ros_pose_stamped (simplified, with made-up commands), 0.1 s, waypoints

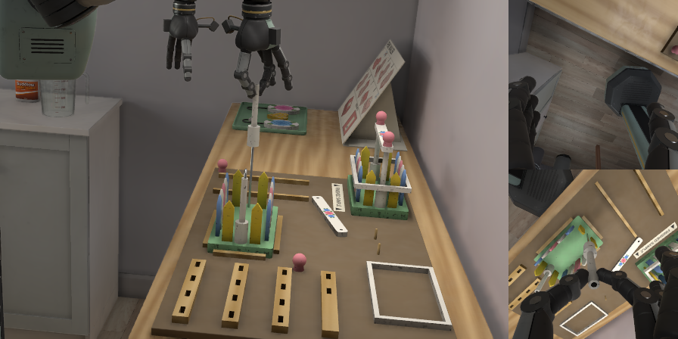R 459 -91 295, 7 4 -100, 84 53 8, 6, tips 0 -13 144, 23 78 145, 0 11 146, -23 78 145. L 406 426 228, 0 0 -100, 0 -100 0, 126, tips 0 76 145, 23 -74 147, 0 -74 147, -23 -74 147. Base. Camera 21 -1534 631, 28 91 -32, 96 -27 7
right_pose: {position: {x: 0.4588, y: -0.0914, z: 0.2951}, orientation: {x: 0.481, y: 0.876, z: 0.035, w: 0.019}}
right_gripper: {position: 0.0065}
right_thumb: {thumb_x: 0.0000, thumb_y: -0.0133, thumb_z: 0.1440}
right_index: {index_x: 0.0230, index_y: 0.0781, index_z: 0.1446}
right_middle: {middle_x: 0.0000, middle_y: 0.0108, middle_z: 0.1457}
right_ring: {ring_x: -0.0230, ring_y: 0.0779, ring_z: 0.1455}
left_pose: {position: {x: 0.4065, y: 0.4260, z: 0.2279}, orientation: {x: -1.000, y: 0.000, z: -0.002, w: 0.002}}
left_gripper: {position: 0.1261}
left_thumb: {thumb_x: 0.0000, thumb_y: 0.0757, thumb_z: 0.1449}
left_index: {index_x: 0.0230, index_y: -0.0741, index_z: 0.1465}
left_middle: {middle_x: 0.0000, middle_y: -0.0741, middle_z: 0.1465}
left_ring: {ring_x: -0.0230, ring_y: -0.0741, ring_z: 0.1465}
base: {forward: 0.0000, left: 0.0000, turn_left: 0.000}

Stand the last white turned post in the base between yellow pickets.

right_pose: {position: {x: 0.4597, y: -0.0916, z: 0.2789}, orientation: {x: 0.480, y: 0.876, z: 0.034, w: 0.019}}
right_gripper: {position: 0.0000}
right_thumb: {thumb_x: 0.0000, thumb_y: -0.0042, thumb_z: 0.1399}
right_index: {index_x: 0.0230, index_y: 0.0779, index_z: 0.1447}
right_middle: {middle_x: 0.0000, middle_y: -0.0047, middle_z: 0.1388}
right_ring: {ring_x: -0.0230, ring_y: 0.0778, ring_z: 0.1455}
left_pose: {position: {x: 0.4068, y: 0.4255, z: 0.2280}, orientation: {x: -1.000, y: 0.000, z: 0.001, w: 0.001}}
